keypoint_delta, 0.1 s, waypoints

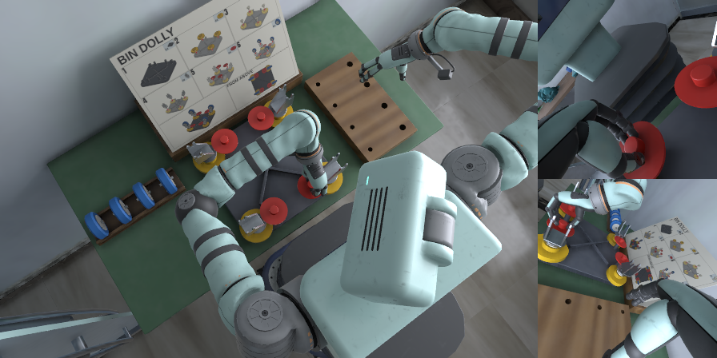R 285 902 509, 0 100 0, -100 0 1, 81, tips 13 -11 103, 21 89 104, 6 89 105. L 114 1006 260, -2 100 3, -57 -4 82, 15, tips 11 -23 104, 20 -51 104, 5 -51 104. Base. Camera 1089, 0 96 26, 100 0 0

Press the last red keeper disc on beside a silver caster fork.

R501499500495501500504501502t500500500i500500500m500500500 L499497500509501490493500514t502482495i499506498m500506497 B500500500
